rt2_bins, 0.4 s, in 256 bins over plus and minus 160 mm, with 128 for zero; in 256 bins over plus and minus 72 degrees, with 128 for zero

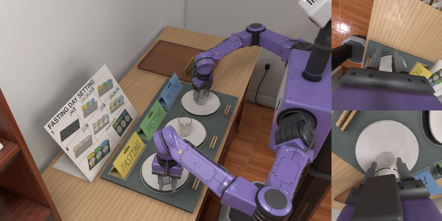R 467 -151 63, 0 0 -100, 51 86 0, 57. L 427 448 163, -4 10 -99, 99 11 -3, 32. Base. Camera 228 1014 1094, 25 -68 -69, -94 -34 0

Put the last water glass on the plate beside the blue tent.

0 128 128 127 128 128 128 44 128 128 128 128 128 128 167 128 128 128
